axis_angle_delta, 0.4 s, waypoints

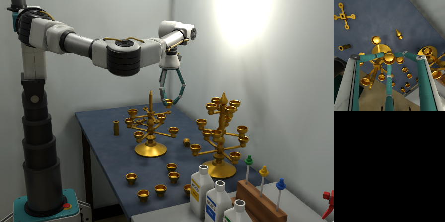R 524 -252 214, 0 0 -100, 18 -98 0, 32, tips 0 -23 198, 19 11 199, -20 11 199. Base. Camera -6 -1597 719, 34 87 -35, 93 -35 2

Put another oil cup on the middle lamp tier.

position: 0.0 0.0 -1.4; gripper: 1.7; thumb: 0.0 0.8 -0.2; index: -1.1 -0.6 -0.3; middle: 1.2 -0.7 -0.4
base: 0.0 0.0 0.0
